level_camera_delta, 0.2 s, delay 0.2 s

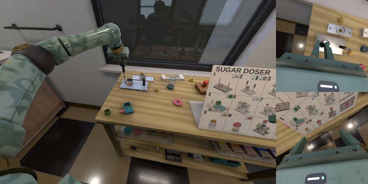R 429 223 111, 21 87 44, 89 1 -45, 110. L -101 266 572, 9 90 43, 99 -2 -16, 17. Base. Camera 439, 0 67 75, 100 0 0

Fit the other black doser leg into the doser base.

R500500500 L503512499500500503484 B500500500
